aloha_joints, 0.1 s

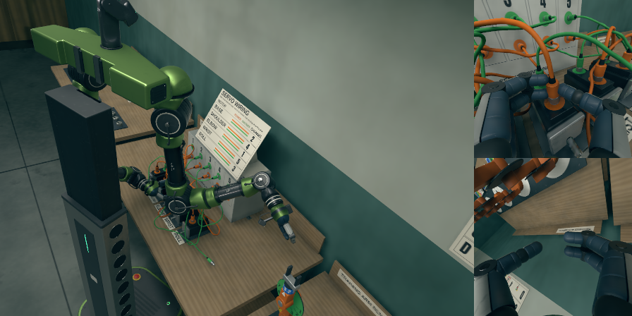R joints 58 -1 120 -57 -74 -103, 221 -698 365, 2 -62 -78, 68 58 -45, 29, tips 0 -24 129, 12 23 131, -12 23 130. L joints -3 -19 71 84 -81 -41, 331 -2 106, 65 -76 -9, -76 -63 -16, 10, tips 0 14 127, 12 -14 130, -12 -12 130. Torso joints 825. Base. Camera -674 -961 1359, 69 42 -59, 59 -80 11
[-0.052, -0.328, 1.232, 1.466, -1.418, -0.721, 0.08, 0.000, 0.014, 0.127, 0.012, -0.014, 0.130, -0.012, -0.012, 0.130, 1.014, -0.011, 2.103, -1.000, -1.288, -1.796, 0.23, 0.000, -0.024, 0.129, 0.012, 0.023, 0.131, -0.012, 0.023, 0.130, 0.825, 0.000, 0.000, 0.000]

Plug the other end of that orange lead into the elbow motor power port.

[-0.043, -0.303, 1.175, 1.481, -1.441, -0.773, 0.00, 0.000, -0.004, 0.115, 0.012, 0.003, 0.120, -0.012, 0.002, 0.122, 1.013, -0.011, 2.102, -1.001, -1.288, -1.796, 0.23, 0.000, -0.023, 0.128, 0.012, 0.022, 0.130, -0.012, 0.023, 0.130, 0.824, 0.000, 0.000, 0.000]
